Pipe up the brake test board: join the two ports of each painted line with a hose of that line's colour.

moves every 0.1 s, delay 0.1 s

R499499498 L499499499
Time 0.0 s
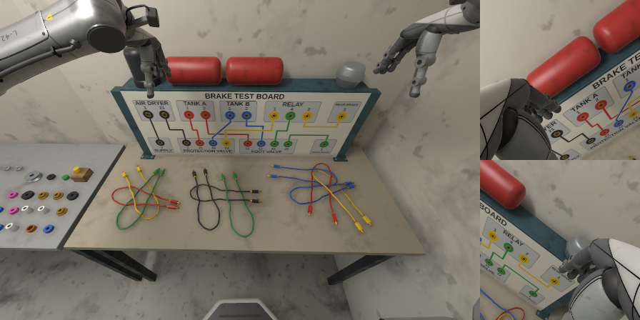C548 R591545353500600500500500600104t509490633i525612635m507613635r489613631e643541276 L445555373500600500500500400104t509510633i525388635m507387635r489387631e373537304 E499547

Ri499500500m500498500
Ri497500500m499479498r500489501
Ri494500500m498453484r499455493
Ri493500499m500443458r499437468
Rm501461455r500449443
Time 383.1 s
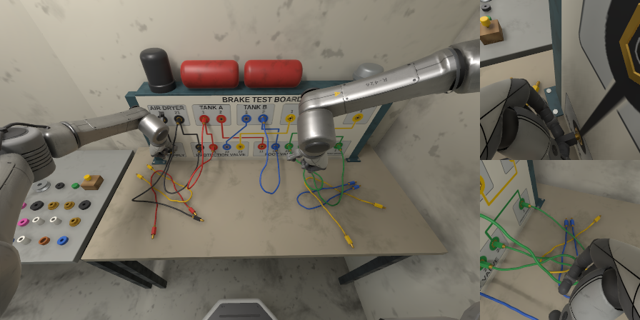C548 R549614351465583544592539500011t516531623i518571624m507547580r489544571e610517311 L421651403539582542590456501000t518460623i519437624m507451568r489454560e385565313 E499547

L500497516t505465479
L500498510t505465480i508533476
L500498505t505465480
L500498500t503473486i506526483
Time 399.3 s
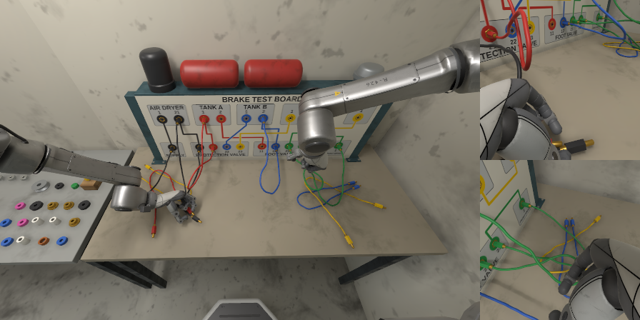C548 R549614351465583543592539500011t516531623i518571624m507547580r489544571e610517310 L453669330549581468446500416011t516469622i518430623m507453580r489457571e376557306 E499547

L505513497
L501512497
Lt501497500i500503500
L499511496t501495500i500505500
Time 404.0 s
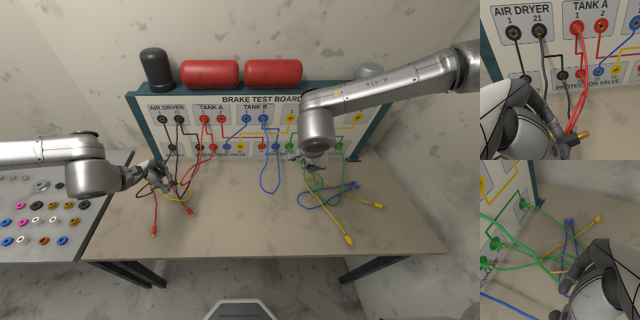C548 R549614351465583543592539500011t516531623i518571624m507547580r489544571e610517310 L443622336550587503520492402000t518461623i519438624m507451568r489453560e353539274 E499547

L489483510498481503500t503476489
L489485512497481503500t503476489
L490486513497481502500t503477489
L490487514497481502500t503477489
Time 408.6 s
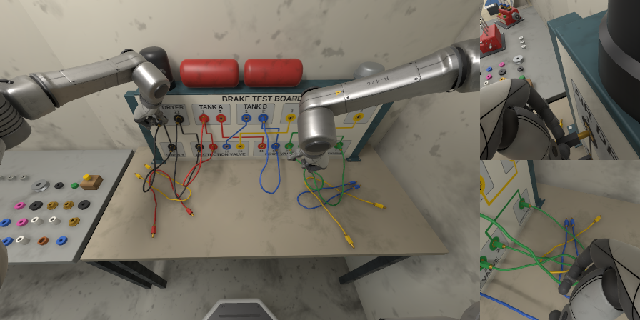C548 R549613351465583543592539500011t516531623i518571624m507547580r489544571e610517310 L420610399519593532598480501001t518461623i519438624m507451568r489453560e385545314 E499547

L500499503
L500499503
Lt502487495i502512494
Lt502485494i503514493
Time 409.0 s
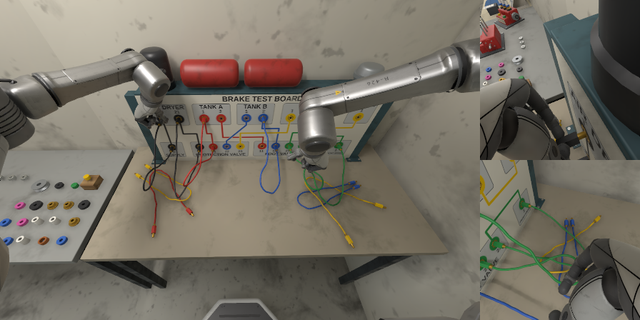C548 R549613351465583544592539500011t516531623i518571624m507547580r489544571e610517310 L420610400519593532598480501001t518461623i519438624m507451568r489453560e386545315 E499547

Lt502483493i503516491
Lt502481491i503518489
Lt503479490i504520488
L501499500501500500500t504473487i506525484
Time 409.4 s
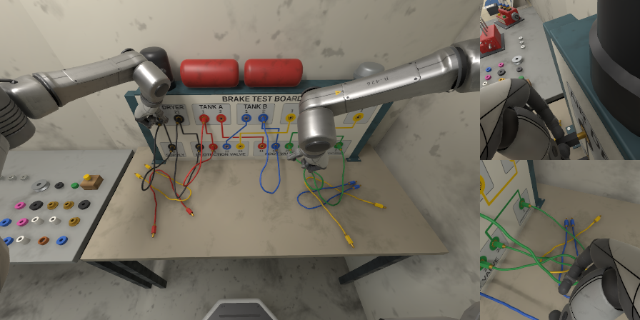C548 R549613351465583543592539500011t516531623i518571624m507547580r489544571e610517310 L420610400519593532598480501000t518461623i519438624m507451568r489453560e386545315 E499547

L501499501506499500500t505465480i507532476
L501499502510498500500t505464479i508532475
L501499505508499500500t505464479
L500498509t505465478i508533474
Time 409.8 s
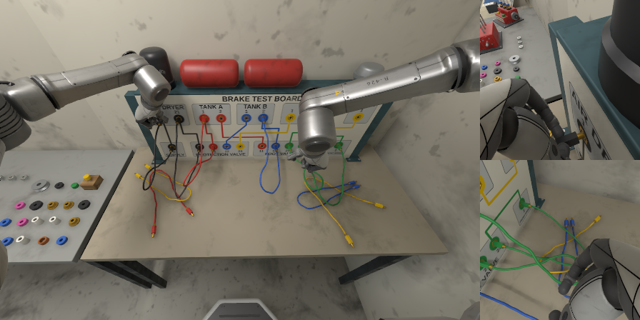C548 R549613351465583543592539500011t516531623i518571624m507547580r489544571e610517310 L421610401518590540598480501000t518460623i519438624m507451568r489453560e385545314 E499547

L500497513t505465478
L500497516t505465479
L500498515t505465479i508533475
L500498509t505465479
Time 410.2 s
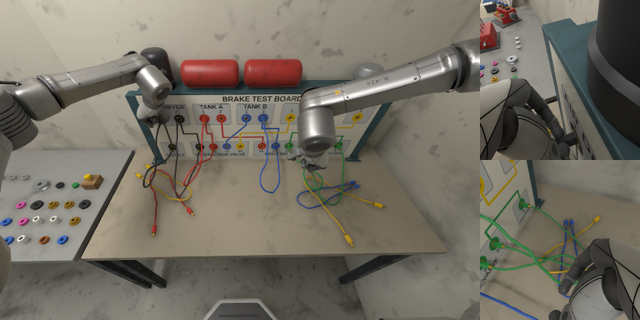C548 R549613352465583544592539500011t516531623i518571624m507547580r489544571e610517311 L421610405518590540598480501000t518460623i519437624m507451568r489453560e387546317 E499547

L499498504t505465479
L499498499t503472485i506527482
L500498499t501490496i502510495
Lt500501500i500499500
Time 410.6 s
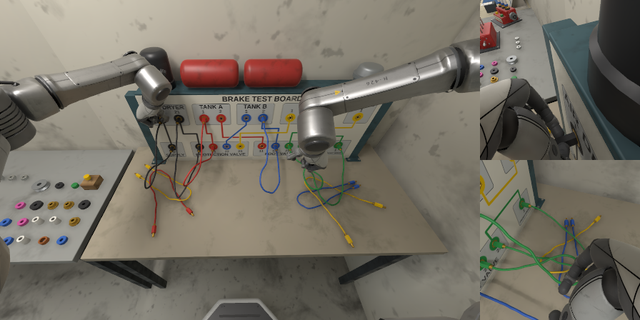C548 R549613351465583543592539499011t516531623i518571624m507547580r489544571e610517310 L420610404518590541598480501000t518460623i519437624m507451568r489453560e386546315 E499547

hold
Lt500501500i500499500
L501500499t500501500i500499500
Lt500503500i500497500
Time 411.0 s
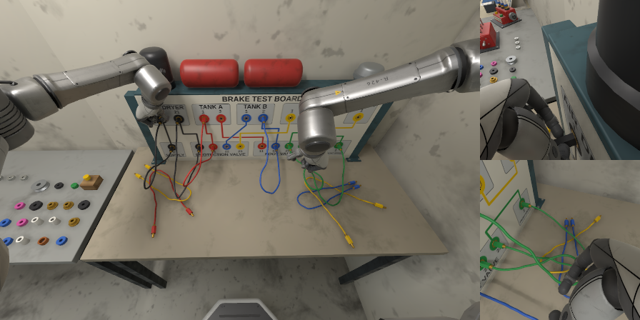C548 R549613351465583543592539500011t516531623i518571624m507547580r489544571e610517310 L421610404518589541598480500002t518462623i519435624m507451568r489453560e386545315 E499547

Lt499507500i499494500m500501504r500501503
L500499498t499506499i499493499m500502507r500501506
Li499497499m500502508r500501506
Li500501500m500500506r500501506
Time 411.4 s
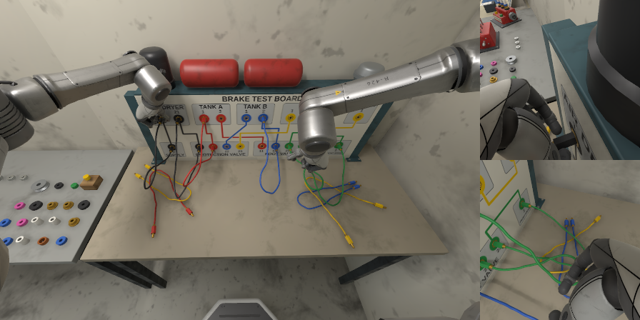C548 R549613351465583543592539500011t516531623i518571624m507547580r489544571e610517310 L421610403518589541598480500011t517468622i518428623m507453575r489455566e386545314 E499547

Lm500500505r500502505
hold
Lt500499500r500501502
hold
hold
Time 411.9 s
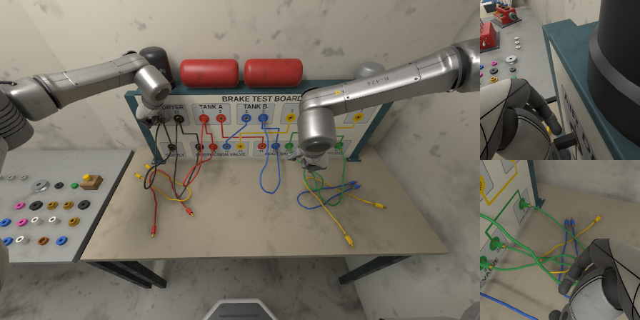C548 R549613351465583543592539500011t516531623i518571624m507547580r489544571e610517310 L421610403518589541598480500010t517468622i518430624m507453579r489457571e386545314 E499547

hold
L500498499m499500501
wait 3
R501500497500504499500 L498489492
R502501496501508499500 L496482484
R502501495501513498500 L497484468
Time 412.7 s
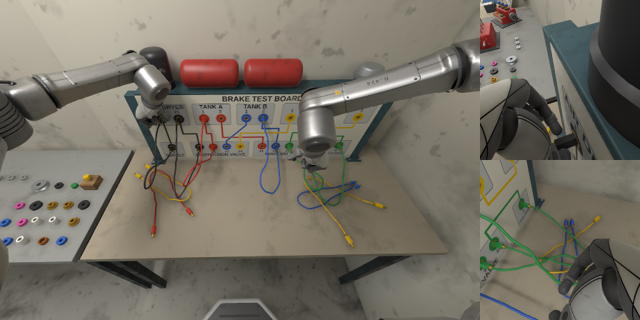C548 R549613350467583545592538496011t516531623i518571624m507547580r489544571e609517310 L420607402518589541598480500010t517468622i518430624m506454580r489457571e383543312 E499547

R503502494501517498500 L499493453500500498500
R504503493500520497500 L500500445500500497500
R505504493500520497500 L500505443500500496500
R506504492500520497500 L500508444500500495500
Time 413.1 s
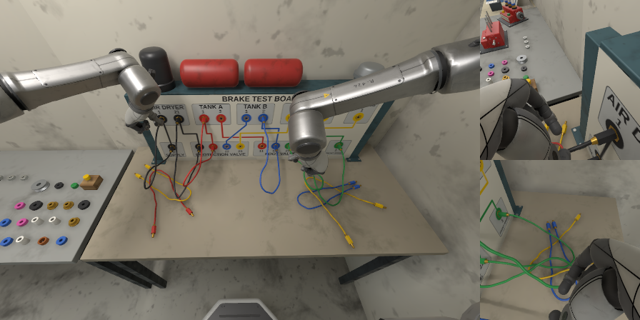C548 R551614349479583551590536477011t516531623i518571624m507547580r489544571e605519314 L419605386520588542598478500010t517468622i518430624m506454580r489457571e374541305 E499547

R507505492500520497500e487507510 L500510444500500494500
R508505491500520497500e488507509 L500513444500500493500
R509506492500520497500 L500515447500500492500
R510507491499520497500 L500514458500500492500
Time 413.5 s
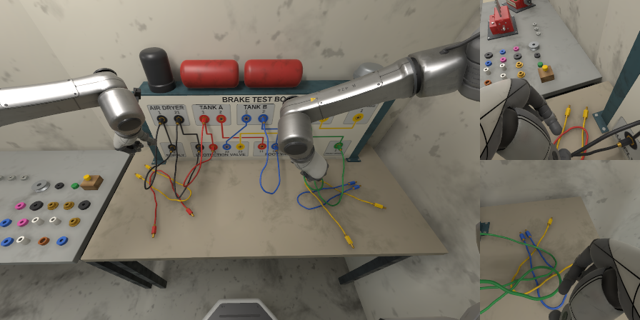C548 R555617346501584554580532449011t516531623i518571624m507547580r489544571e600523318 L419610361528586544595469500010t517468622i518430624m506454580r489457571e361541289 E499547

R511507491499520497500 L500510472500500493500
R512508490499520497500 L500505486
R513509490498520498500 L501501495499500498500
R513509490498520498500 L502499499
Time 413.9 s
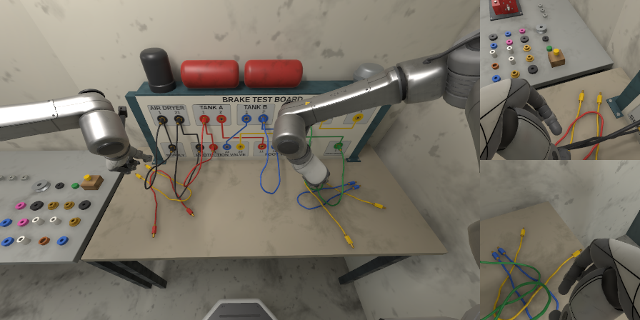C548 R560621342520584550564528428011t516531623i518571624m507547580r489544571e600528320 L419614352534583544592462500010t517468622i518430624m506454580r489457571e358541284 E499547

R514509490499520498500
R514509489499519497500
R514510489498519498500
R515511489498520498500
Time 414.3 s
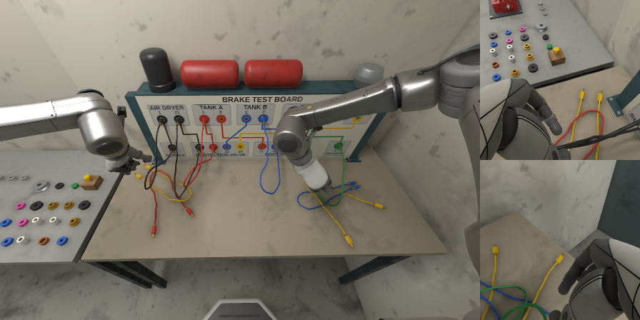C548 R566625337535584540542524412011t516531623i518571624m507547580r489544571e602533319 L419614351535583543592461500010t517468622i518430624m506454580r489457571e357541284 E499547

R515511489498520498500
R516511489498520499500e507511497
R516511489497520499500
R516511490497520499500
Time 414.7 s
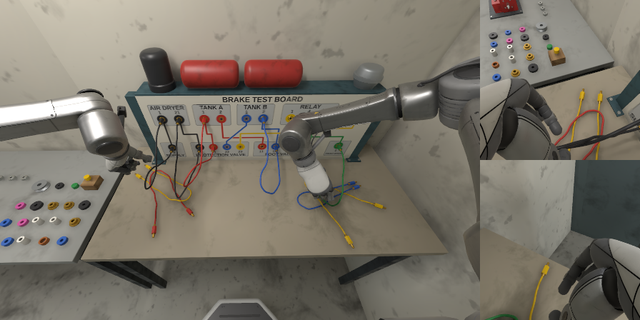C548 R572629333546584527519521404011t516531623i518571624m507547580r489544571e605537318 L419614351535583543592461500010t517468622i518430624m506454580r489457571e357541284 E499547

R516512489497519499500
R516513489498519499500
R516513490498519499500
R515513490497520500500
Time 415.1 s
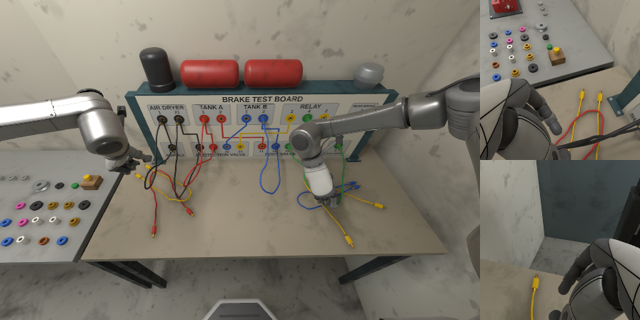C548 R579635328553584508488517402011t516531623i518571624m507547580r489544571e612543314 L419613351535583543592461500010t517468622i518430624m506454580r489457571e357541284 E499547

R516514490497520500500
R516514490497520500500
R515514490498520500500
R515514491498520500500
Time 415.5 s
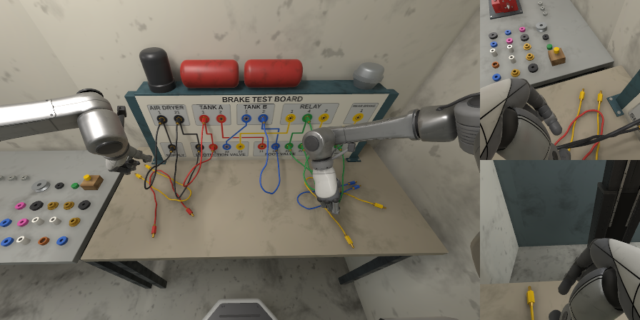C548 R584640324553584491464513408011t516531623i518571624m507547580r489544571e616547311 L419613351535583543592461500010t517468622i518430624m506454580r489457571e357541284 E499547

R515514492497519500500
R514514492497519501500
R513514492498519501500
R513515492498520501500
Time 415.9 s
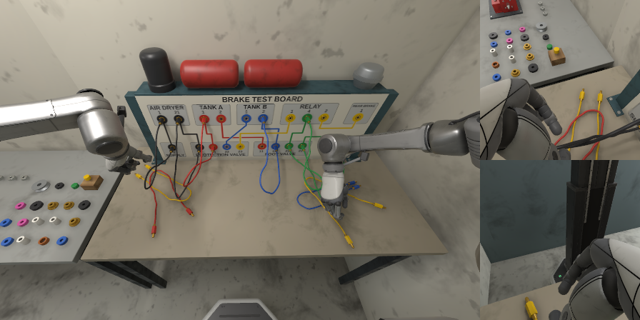C548 R590647319547583470436509423011t516531623i518571624m507547580r489544571e624554304 L419613351535583543592461500010t517468622i518430624m506454580r489457571e357541284 E499547

R513515492498520501500
R512515493498520501500
R511515494498519502500
R510515494498519502500
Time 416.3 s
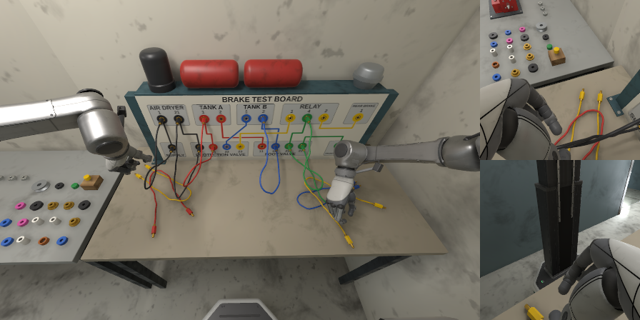C548 R594652317537583457419506442011t516531623i518571624m507547580r489544571e628558299 L419613352535583543592461500010t517468622i518430624m506454580r489457571e357541284 E499547

R509515495498520502500
R508515496498520502500
R507516496498518502500
R505517496499513501500
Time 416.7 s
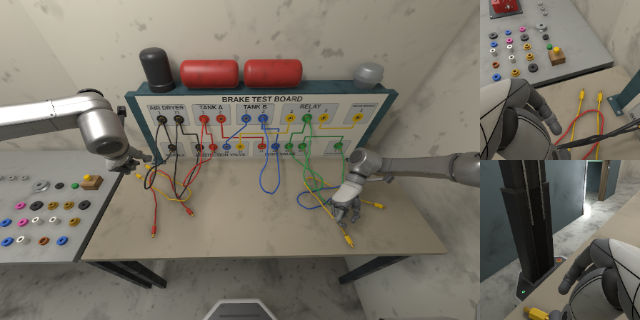C548 R598659314518581445405501470011t516531623i518571624m507547580r489544571e632566292 L419613352535583543592461500010t517468622i518430624m506454580r489457571e357541284 E499547

R503517497500507501500
R501511498
R500505499
R499500499
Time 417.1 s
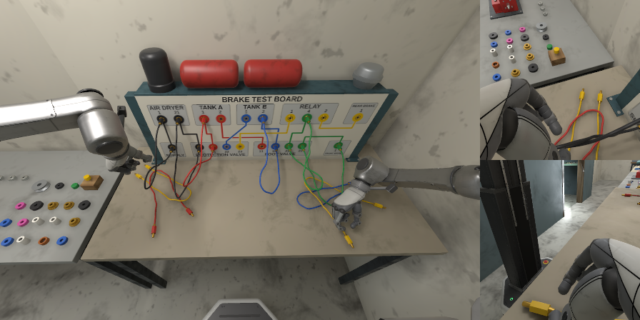C548 R599665313512581443402500479011t516531623i518571624m507547580r489544571e632570291 L418613352535583543592461500010t517468622i518430624m506454580r489457571e357541284 E499547

hold
hold
hold
R499499499
R498499500
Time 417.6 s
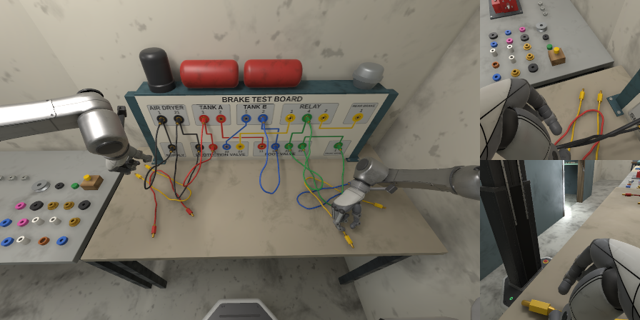C548 R599666313512581443402500479011t516531623i518571624m507547580r489544571e632570291 L419613352535583543592461500010t517468622i518430624m506454580r489457571e357541284 E499547

hold
hold
hold
R502503490502501500500
R505508482503502500500
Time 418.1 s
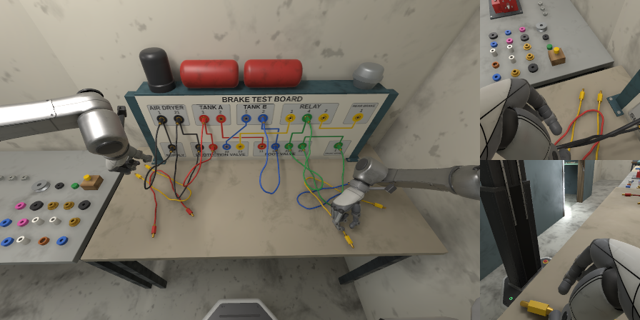C548 R598666314512581443402500479011t516531623i518571624m507547580r489544571e633569290 L419613352535583543592461500010t517468622i518430624m506454580r489457571e357541284 E499547

R505512482
R503513488501501500500 L500499498
R501513494e496507502
R500510498
